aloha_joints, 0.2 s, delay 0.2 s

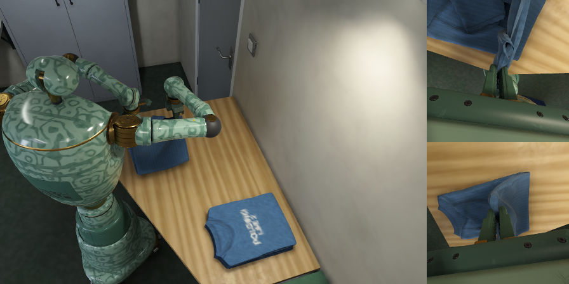R joints 75 71 -76 121 118 -110 140, 374 -325 240, -1 0 -100, -82 -58 1, 8. L joints 100 -19 -101 92 123 -90 83, 256 -162 241, -1 -1 -100, -80 -60 2, 7. Torso joints 427. Base. Camera -674 -648 1381, 63 8 -77, 18 -98 5
[1.745, -0.329, -1.770, 1.614, 2.144, -1.572, 1.456, 0.06, 1.308, 1.234, -1.334, 2.119, 2.064, -1.912, 2.442, 0.07, 0.427, 0.000, 0.000, 0.000]

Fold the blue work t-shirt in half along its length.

[1.745, -0.330, -1.770, 1.614, 2.144, -1.572, 1.457, 0.06, 1.309, 1.236, -1.333, 2.121, 2.065, -1.912, 2.443, 0.06, 0.427, 0.018, 0.011, 0.000]
